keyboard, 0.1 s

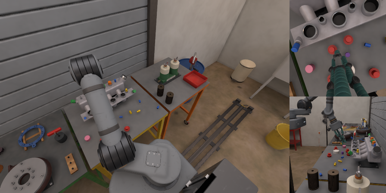R -284 770 459, -28 90 33, 53 -14 84, 16. Base. Camera 1716, 0 76 65, 100 0 0

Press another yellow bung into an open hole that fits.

> d9 r9 w14 i5 j3 x16
